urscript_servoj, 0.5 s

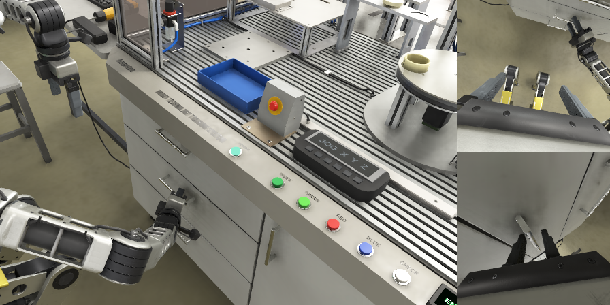R joints 63 46 -111 80 -102 -24 103, 554 -163 122, 70 63 -32, -41 -1 -91, 32. L joints 119 14 -84 96 -61 99 -93, 342 -9 479, 0 0 -100, 0 -100 0, 110. Torso joints 62. Camera 65 -857 1032, 54 54 -65, 74 -67 6
servoj([1.1063, 0.8114, -1.9442, 1.3992, -1.7877, -0.4133, 1.8028]) # right
rq_move(181) # right
servoj([2.0683, 0.2363, -1.4608, 1.6795, -1.0592, 1.7269, -1.6292]) # left
rq_move(0) # left
set_torso([0.062])

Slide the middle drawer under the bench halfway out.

servoj([1.0910, 0.8328, -1.9289, 1.4339, -1.7662, -0.4091, 1.7589]) # right
rq_move(255) # right
servoj([2.0686, 0.2362, -1.4605, 1.6803, -1.0590, 1.7267, -1.6283]) # left
